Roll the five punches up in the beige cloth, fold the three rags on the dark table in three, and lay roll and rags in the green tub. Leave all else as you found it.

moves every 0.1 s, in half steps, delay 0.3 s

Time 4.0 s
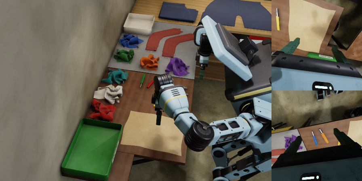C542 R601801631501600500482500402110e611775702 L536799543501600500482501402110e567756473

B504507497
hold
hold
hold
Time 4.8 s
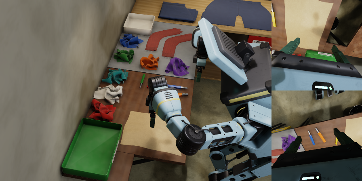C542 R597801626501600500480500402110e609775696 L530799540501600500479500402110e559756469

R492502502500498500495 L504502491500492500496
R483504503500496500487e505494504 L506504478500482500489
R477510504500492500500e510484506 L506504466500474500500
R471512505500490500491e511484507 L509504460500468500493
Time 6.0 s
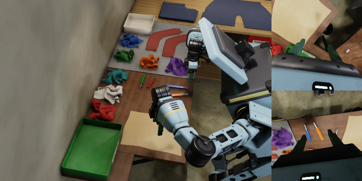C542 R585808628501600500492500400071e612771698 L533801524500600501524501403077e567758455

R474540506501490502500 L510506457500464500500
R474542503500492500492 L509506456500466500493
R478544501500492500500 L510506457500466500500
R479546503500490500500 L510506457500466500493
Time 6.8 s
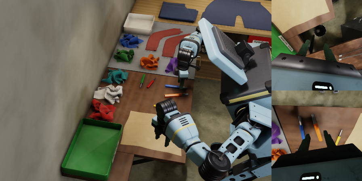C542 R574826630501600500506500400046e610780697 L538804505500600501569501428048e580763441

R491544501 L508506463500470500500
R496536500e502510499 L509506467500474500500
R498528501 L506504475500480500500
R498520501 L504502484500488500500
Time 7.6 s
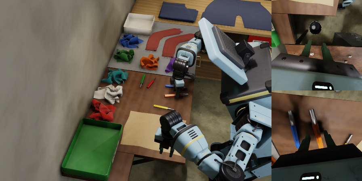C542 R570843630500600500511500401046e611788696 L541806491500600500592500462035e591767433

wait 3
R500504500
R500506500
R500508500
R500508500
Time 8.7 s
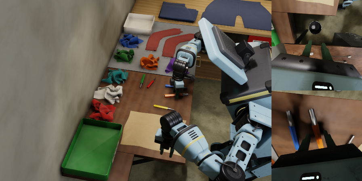C542 R570845630500600500511500401046e611789696 L541806490500600500593500463032e591767433

R500508500
R500508500
R500506500
R500500500
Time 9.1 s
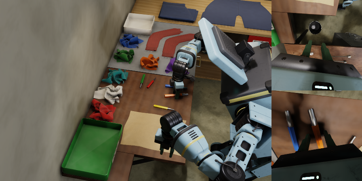C542 R570846630500600500511500401046e611789696 L541806490500600500593500463032e591767433

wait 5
R500498500
R500496500500500500496
hold
R500500500500500500496
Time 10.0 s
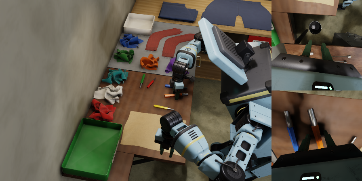C542 R570847630500600500511500401046e611790696 L541806490500600500593500463032e591767433

R500500500500500500496
hold
R500500500500500500496
hold
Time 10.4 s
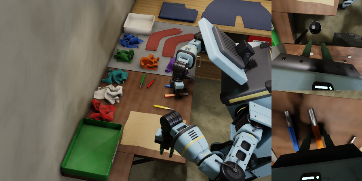C542 R570846630500600500511500401038e611790696 L541806490500600500593500463032e591767433

R500500500500500500496
hold
R500500500500500500496
hold
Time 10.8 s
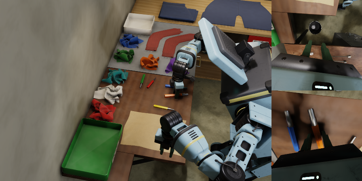C542 R570846630500600500511500401030e611790696 L541806490500600500593500463032e591767433

R501500502500500500496
hold
R500500500500500500496
hold
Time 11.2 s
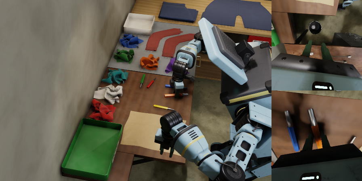C542 R570846630500600500511500401022e611790696 L541806490500600500593500463032e591767433

R500500500500500500496
hold
R500500500500500500505
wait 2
R499482494
R496462489500502500500
R492454479500512500500
R490458471500520500500
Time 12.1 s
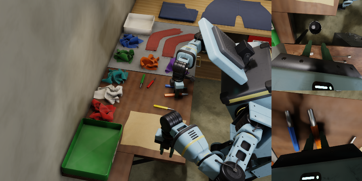C542 R570846630500600500511500401022e611790696 L541806490500600500593500463032e591767433

R490466467500528500500
R488472468500532500500
R488478468498534501500
R487480466498534501500
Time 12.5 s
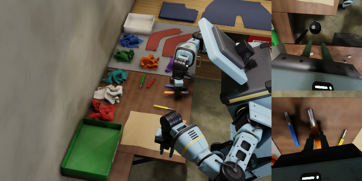C542 R568837625500600500500500400022e607787693 L541806490500600500593500463032e591767433

R488482463500534500500
R486484460500532500500
R485484458500534500500
R485486455498534501500
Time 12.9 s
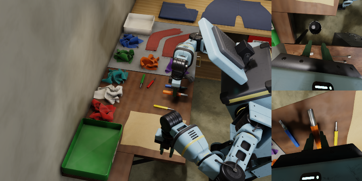C542 R565833617500600500472500404022e599786686 L541806490500600500593500463032e591767433

R484488454498534501500
R483488452500534500500
R482490453500534500500
R483492452500532500500e471490459
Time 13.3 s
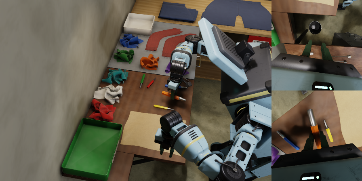C542 R562830609500600500451500413022e593785680 L541806490500600500593500463032e591767433

R482494450498532501500
R482494450498534501500
R482496450500534500500
R482498450500534500500
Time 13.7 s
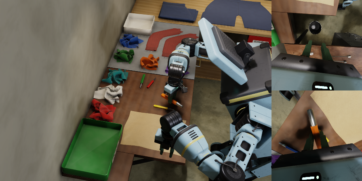C542 R559829599500600500431500428022e587784671 L541806490500600500593500463032e591767433

R482500450500532500500
R483502452498532501500
R483504452498534501500
R484504454500534500500
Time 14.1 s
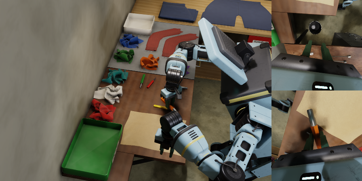C542 R555829588500600500415500448022e581784661 L541806490500600500593500463032e591767433

R483506455500534500500
R484508456501534502500
R485510458500534500500
R486510460498532501500
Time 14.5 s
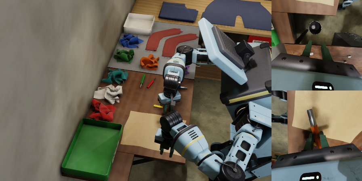C542 R551830577500600500404500471022e578784650 L541806490500600500593500463032e591767433

R487512461498534501500
R489512465500534500500
R488514468500534500500
R489518469499530503500
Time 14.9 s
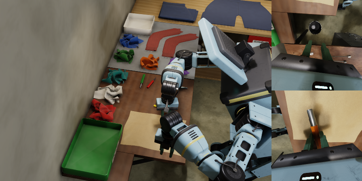C542 R548832568500600500400500496022e576786641 L541806490500600500593500463032e591767433

R489530469498518501500
R489540469500506500500
R491538477
R497528488
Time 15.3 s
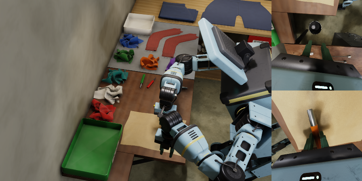C542 R545837561499600500402499519022e575787633 L541806490500600500593500463032e591767433

R499514498
R500504500
hold
hold
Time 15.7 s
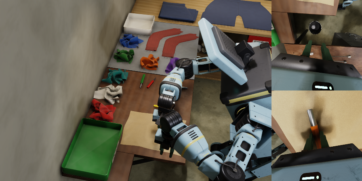C542 R544844557500600500402500520022e576791627 L541806490500600500593500463032e591767433

R500498500
R500500500
R500502500
R500502500
R500502500
R500502500
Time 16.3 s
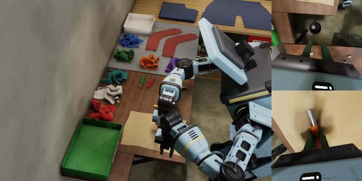C542 R544845557500600500402500520022e576791627 L541806490500600500593500463032e591767433

R500502500
R500502500
R500504500
R500504500
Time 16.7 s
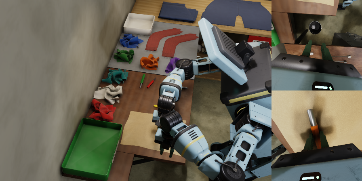C542 R544846557500600500402500520022e576792627 L541806490500600500593500463032e591767433

R500504500
R500498500
hold
hold
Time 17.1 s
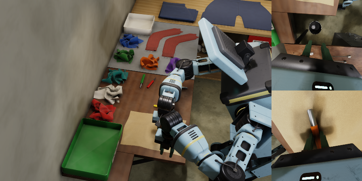C542 R544846557500600500402500520022e576792627 L541806490500600500593500463032e591767433

hold
hold
hold
R502500499500500500512
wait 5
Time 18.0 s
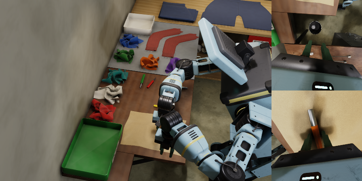C542 R544846557500600500402500520034e576792627 L541806490500600500593500463032e591767433

R501482506
R504462514
R507452528500492500500
R512454540500482500500
R515462545500472500500
R515472545502468499500
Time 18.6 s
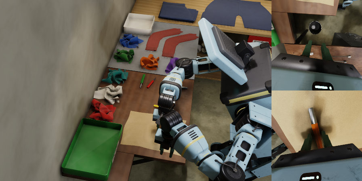C542 R544842558500600500402499520034e576790629 L541806490500600500593500463032e591767433

R515478549502466499500
R515480554500466500503
R518480559499466498500
R520484562501466497500
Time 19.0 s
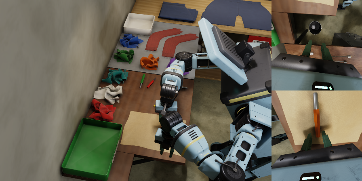C542 R547833569499600500400499499034e576786641 L541806490500600500593500463032e591767433

R519486565502466499500
R522488569500466500500
R523492570500466500500
R522494573502464499503
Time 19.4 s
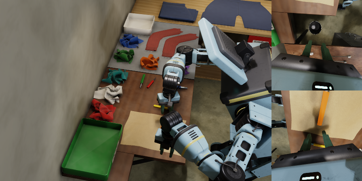C542 R551830580500600500403500477037e578784652 L541806490500600500593500463032e591767433

R522496573502466499500
R523498575502466499500
R524502576502466499500
R523504575500466500500
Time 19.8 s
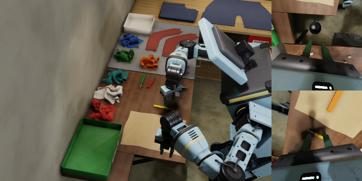C542 R555828595499600500412499452040e584784666 L541806490500600500593500463032e591767433

R524506572500466500500
R524506572502466499500
R522508569502466499500
R519512568501466497500
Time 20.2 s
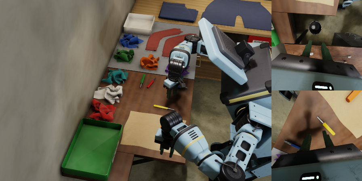C542 R560828611499600500427499431040e593784680 L541806490500600500593500463032e591767433

R519516565500466500500
R518518563500466500500
R518520559502466499500
R517522553502466499500
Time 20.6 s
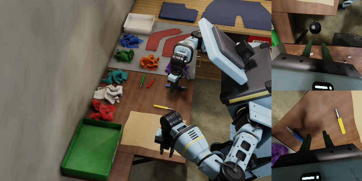C542 R565830628500600500450500413040e608785694 L541806490500600500593500463032e591767433

R515526549500468500500
R514530547500472500500
R514538543500482500500
R511544535e534504515
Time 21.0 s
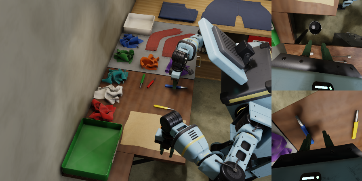C542 R569834639500600500471500404040e616785700 L541806490500600500593500463032e591767433

R506542522
R502532511
R502518503
hold
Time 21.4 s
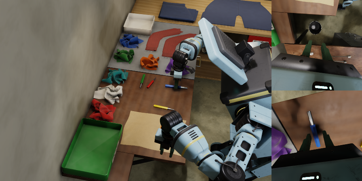C542 R572842648500600499485499401040e625787704 L541806490500600500593500463032e591767433

hold
hold
R500498500502500499496
hold
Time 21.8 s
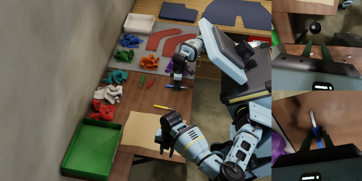C542 R572847650500600499484499401040e626788705 L541806490500600500593500463032e591767433

R499500498500500500496
hold
R500500500500500500496
hold
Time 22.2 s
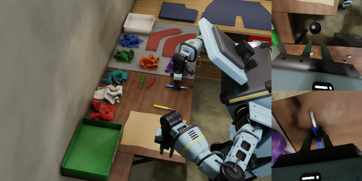C542 R572846650500600500484500401032e626788704 L541806490500600500593500463032e591767433

R500500500500500500496
hold
R500500500500500500496
hold
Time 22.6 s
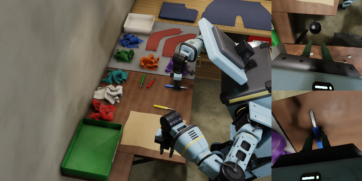C542 R572846650500600500484500401024e626788704 L541806490500600500593500463032e591767433

R500500500500500500496
hold
R500500500500500500496
R500500500500500500505
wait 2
R500480496
R498460489500502500500
R494450478500510500500
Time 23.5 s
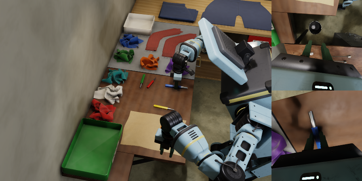C542 R572846650500600500484500401019e626788704 L541806490500600500593500463032e591767433

R493452469500520500500
R491458466500530500500
R492466463500534500500
R492472458498534501500
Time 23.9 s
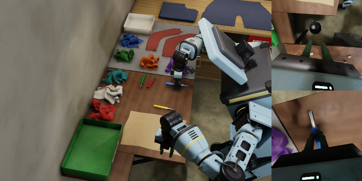C542 R572840647501600500481500402019e624786704 L541806490500600500593500463032e591767433

R491474452498534501500
R489476449500534500500
R488478447500536500500e451488468
R487480443500536500500
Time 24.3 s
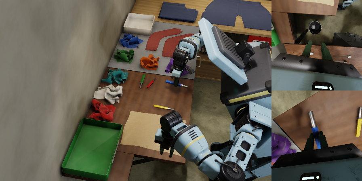C542 R570832639500600500459500409019e616784700 L541806490500600500593500463032e591767433

R488480440500534500500
R486482436498534501500
R486484436498536501500
R487488434500536500500
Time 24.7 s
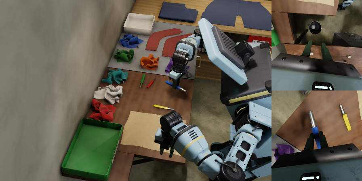C542 R567828628500600500436500423019e606783693 L541806490500600500593500463032e591767433

R486490432500534500500
R486494432500534500500
R486496432500534500500
R486496432498536501500
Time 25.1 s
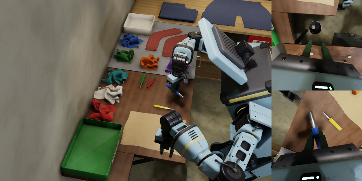C542 R564825614500600500418500443019e595782683 L541806490500600500593500463032e591767433

R485498430498536501500
R486502432500534500500
R486504432500534500500
R487506434499534503500
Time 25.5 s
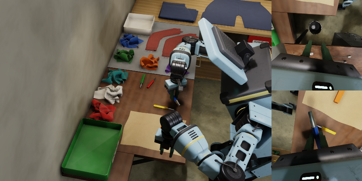C542 R561824597500600500405500469019e584782667 L541806490500600500593500463032e591767433

R488508435499534503500e478496443
R487512438500536500500
R486514441500534500500
R487520438500528500500
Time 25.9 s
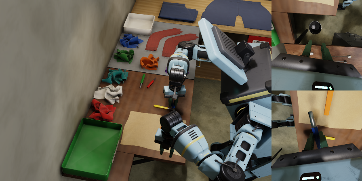C542 R558825584500600500400500491019e580782657 L541806490500600500593500463032e591767433

R488526435498520501500
R487538434498510501500
R486548436
R490554450500500500500
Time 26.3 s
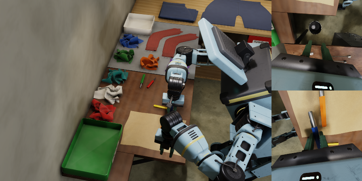C542 R555828571500600501401500516019e576783644 L541806490500600500593500463032e591767433

R491552466
R497544483
R499534494
R499518498
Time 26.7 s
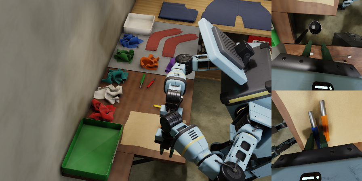C542 R553838558500600500402500521019e575787631 L541806490500600500593500463032e591767433

hold
hold
hold
hold
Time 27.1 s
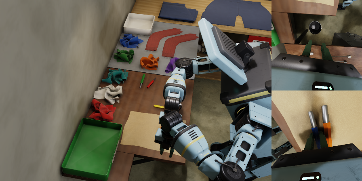C542 R552846555500600500402500520019e576791629 L541806490500600500593500463032e591767433

R501502502
hold
R500504500
R500498500
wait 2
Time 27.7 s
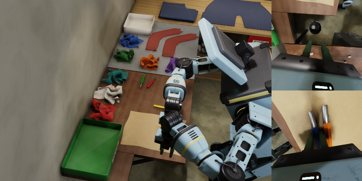C542 R552846556500600500402500520019e576791629 L541806490500600500593500463032e591767433

hold
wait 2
R500500500500500500510
R499500498500500500505
hold
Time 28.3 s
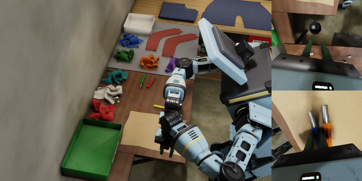C542 R552846556500600500402500520019e576791629 L541806490500600500593500463032e591767433

hold
hold
hold
R500480504
